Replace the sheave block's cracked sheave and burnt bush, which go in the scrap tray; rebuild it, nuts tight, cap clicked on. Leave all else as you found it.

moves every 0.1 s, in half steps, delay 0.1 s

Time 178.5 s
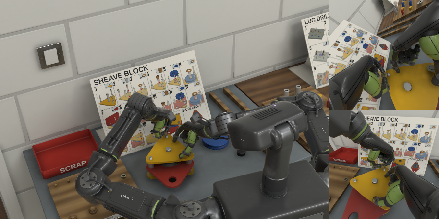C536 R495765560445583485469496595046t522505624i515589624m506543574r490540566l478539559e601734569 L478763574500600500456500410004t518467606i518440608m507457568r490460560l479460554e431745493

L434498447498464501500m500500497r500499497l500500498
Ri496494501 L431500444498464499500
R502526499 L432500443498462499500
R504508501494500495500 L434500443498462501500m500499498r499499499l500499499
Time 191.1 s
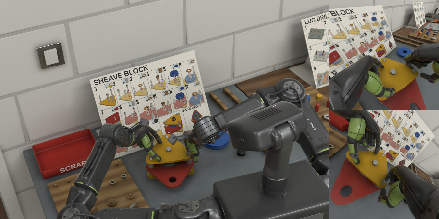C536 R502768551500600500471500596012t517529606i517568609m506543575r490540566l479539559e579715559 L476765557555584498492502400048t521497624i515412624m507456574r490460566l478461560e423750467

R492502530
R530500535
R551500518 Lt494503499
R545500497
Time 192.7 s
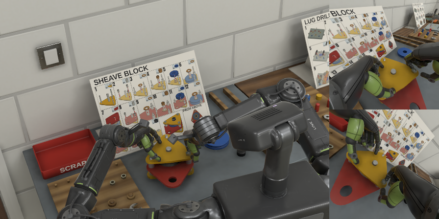C536 R502768551500600500471500596011t517529606i517567609m506543575r490540566l479539559e579715558 L476765557555584498493503400049t521497623i515411624m507456574r490460566l478461560e423751466

R492502528
R530500535
R550500520
R544500499
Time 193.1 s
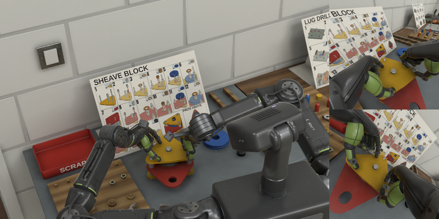C536 R503768554500600500471500596011t519527607i517565608m506543575r490540566l479539559e581715559 L475765556555583499493504400048t521496623i515410624m507456574r490460566l478461560e423751466

R508500477 Li495497499
R470500471
R451502490
R457502505 Lt494502501
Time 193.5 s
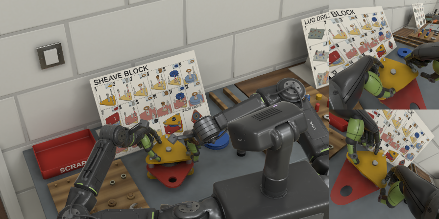C536 R502768551500600500471500596012t517529606i517568609m506543575r490540566l479539559e579714558 L476765557555584499493503400049t521497623i515411624m507456574r490460566l478461560e423751466

R498502513 Li496496499
R526500515
R525500513 Lt494503500
hold
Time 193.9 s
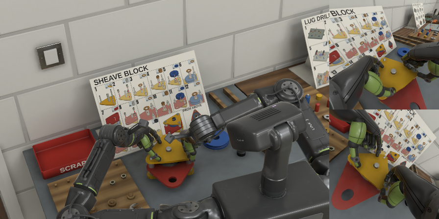C536 R504768553500600500471500596010t517529606i517565608m506543575r490540566l479539559e581715559 L476765557555583498492503400048t522497624i515411624m507456574r490460566l478461560e423751466

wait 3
Lt493502500
hold
Lt493502499
R498502507 Li495497500
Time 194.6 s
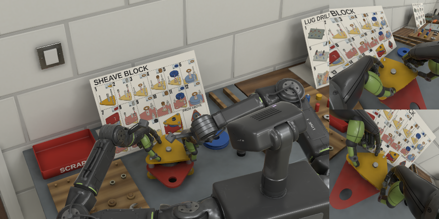C536 R503768553500600500471500596010t517529606i517565608m506543575r490540566l479539559e581715559 L475765557555583498492503400048t522497624i515410624m507456574r490460566l478461560e423751466

hold
hold
hold
R516500510
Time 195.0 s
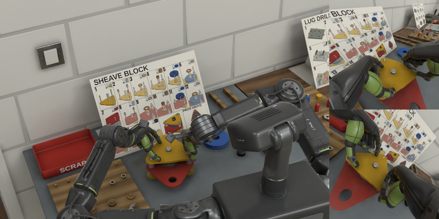C536 R503768553500600500471500596010t517529606i517565608m506543575r490540566l479539559e581715559 L476765557555583499493504400049t522497623i515410624m507456574r490460566l478461560e423751466

R527500513
R511500496 Lt494502501i496498500
R483500478
R460500487 Lt494501501
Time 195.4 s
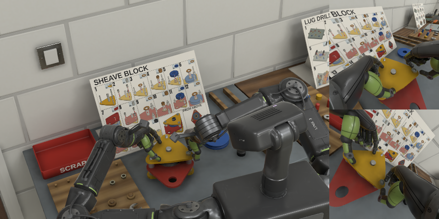C536 R505768552500600500471500596011t517529606i517566608m506543575r490540566l479539559e582715559 L476765557555584499493503400049t522497624i515411624m507456574r490460566l478461560e423751466

R453502504 Lt493501500
R482502524 Lt494501500
R520500538
R547500525
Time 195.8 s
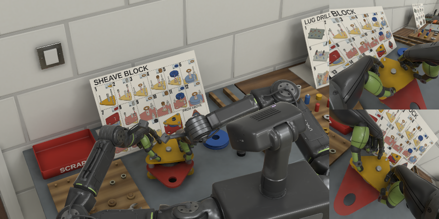C536 R500768554500600500471500596010t517529606i517565608m506543575r490540566l479539559e578715558 L475765557555583499493503400048t522496624i515410624m507456574r490460566l478461560e423751466

R552500505
R524500489t495502499
R481500472
R453500483t500501500
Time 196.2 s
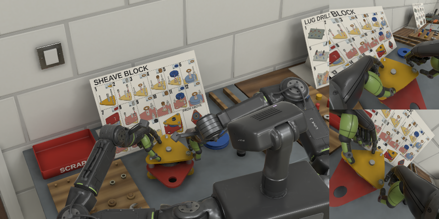C536 R505768552500600500471499596011t517529606i517566608m506543575r490540566l479539559e582714560 L476765557555584499493503400049t522497624i515411624m507456574r490460566l478461560e423751466

R451500504 Li496497499
R484502524t501500500
R521502535 L506534500492500502500
R546500526
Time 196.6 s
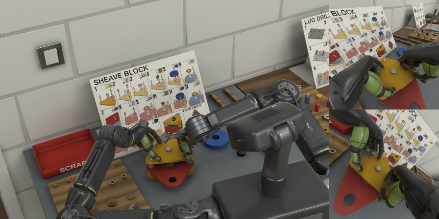C536 R500768554500600500471500596010t518529606i517565608m506543575r490540566l479539559e578715558 L475765557555583498493503400048t522497624i515410624m507456574r490460566l478461560e423751466

R550498506e538504515
R523498487t495503499 Li495498500
R483500472 Lt493502499
R455502482t500501500
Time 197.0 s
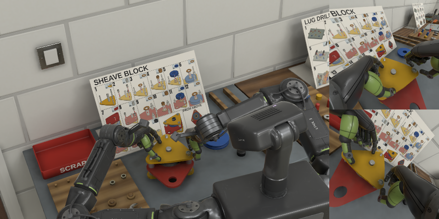C536 R506768553500600500471500596010t517529607i517565608m506543575r490540566l479539559e585716561 L476765557555583499493503400049t521498624i515411624m507456574r490460566l478461560e423750466

R451500504 Li496497500
R482502524t501500500
R520500538
R546500526 Lt494501501
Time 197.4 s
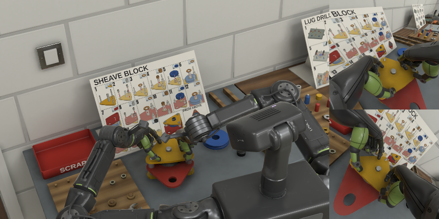C536 R501768555500600500471500596011t520528607i517565608m506543575r490540566l479539559e580716559 L476765557555583499493504400049t522497623i515410624m507456574r490460566l478461560e423751466

R552500505
R523500487t495503498
R483500472 Lt493501500
R455500482 Lt494501500
